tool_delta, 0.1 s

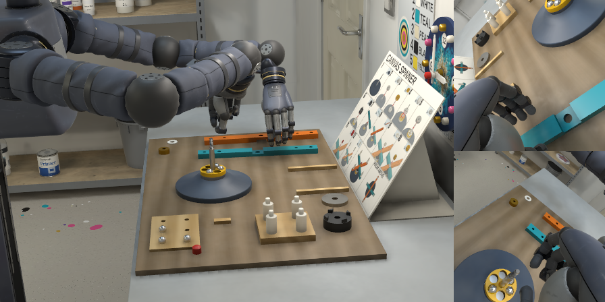R -48 564 1620, -13 99 -2, -24 -2 97, 14, tips 17 27 106, 17 67 108, 7 44 74, -10 40 66, -21 39 59. L 90 662 1837, 4 100 0, -2 0 100, 40, tips 15 -19 124, 21 -74 126, 4 -74 125, -12 -75 122, -27 -77 109. Base. Camera 1569, -2 35 94, 100 4 0

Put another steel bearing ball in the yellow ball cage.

R529466509502498487501t500500500i500500500m500500499r500500500l500500500 L500499500500500500501t500500500i500499500m500500500r500500500l500500500 B500500500
